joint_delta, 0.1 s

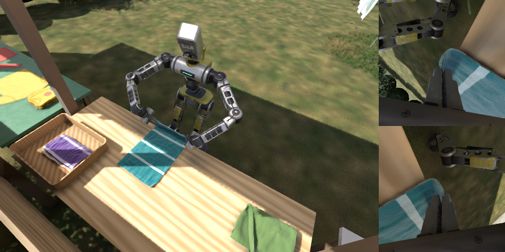R joints 67 34 -81 84 108 -85 -37, 398 -88 859, -44 39 -81, -87 3 49, 3. L joints 72 49 -90 79 125 -83 -61, 408 196 861, -42 -56 -72, 87 -2 -49, 3. Torso joints 405. Base. Camera 1137 570 1936, -59 -30 -75, -51 86 6

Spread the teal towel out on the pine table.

R486454502386543447458501 L490431492381524426489501 B500500500
